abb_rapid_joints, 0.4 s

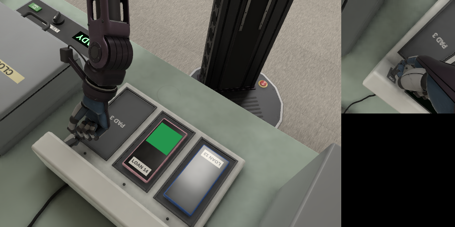R joints 84 73 -123 73 -124 32 76, 477 -602 101, 68 -67 -30, -21 21 -95, 0, tips 28 66 79, 24 93 102, 5 34 54, -9 31 49, -18 31 46. Torso joints 722. Camera 765 -455 644, -51 10 -85, 14 99 4
MoveAbsJ [83.7,73.2,-123.3,72.7,-124.4,32.2,76.2], vmax, fine, tool0;
g_MoveTo 0.0;
Set_thumb [27.7,65.5,79.4];
Set_index [24.3,93.1,101.7];
Set_middle [4.6,34.1,54.0];
Set_ring [-8.5,31.3,49.2];
Set_little [-18.5,31.4,45.5];
Set_torso [722.0];

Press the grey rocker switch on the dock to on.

MoveAbsJ [85.2,74.5,-122.7,74.4,-124.3,33.9,75.0], vmax, fine, tool0;
Set_thumb [27.5,65.8,79.9];
Set_index [24.3,92.3,102.0];
Set_middle [4.9,33.2,54.0];
Set_ring [-8.6,31.4,48.9];
Set_little [-18.2,31.4,45.5];
